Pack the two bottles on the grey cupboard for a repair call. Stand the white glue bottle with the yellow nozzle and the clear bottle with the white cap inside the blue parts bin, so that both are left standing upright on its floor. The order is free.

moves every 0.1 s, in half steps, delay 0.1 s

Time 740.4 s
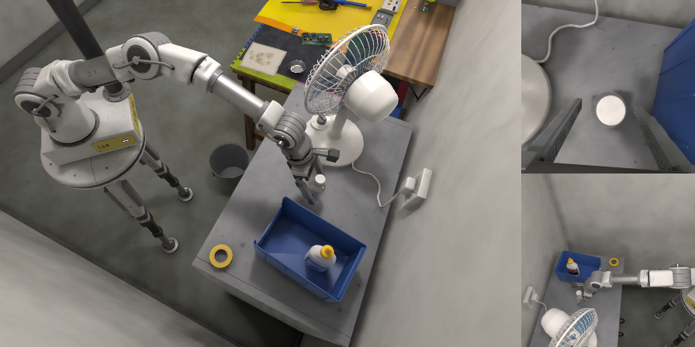C563 R544687331540590484462500407080e442611376

R500500500
R500500500500500500460
R500500500500500500460
R500500500500500500460
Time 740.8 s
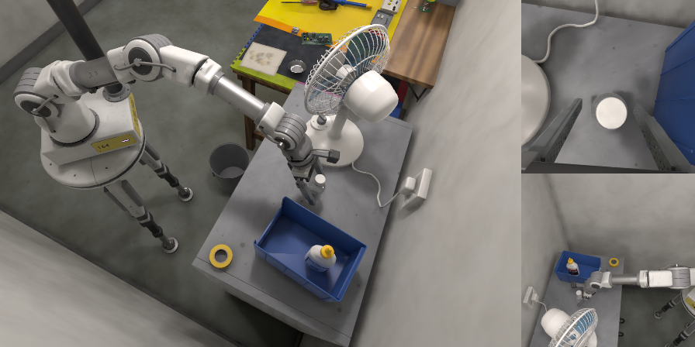C563 R544687331541590484462500407071e442611376

R500500500500500500460
R500500500500500500460
R500500500500500500490
R500500500500500500490
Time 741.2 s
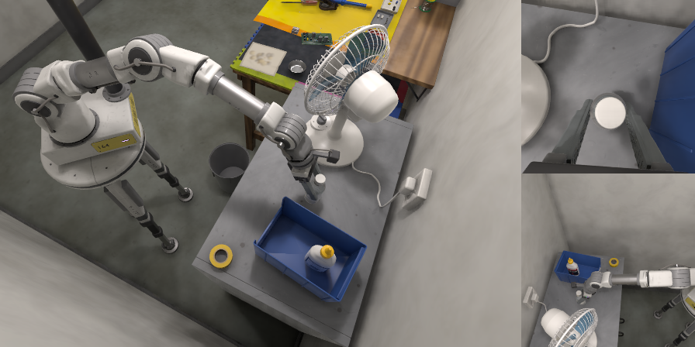C563 R544687331541590484462500407047e442611376

R500500500500500500490
hold
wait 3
R500478500500500500508
R500454500
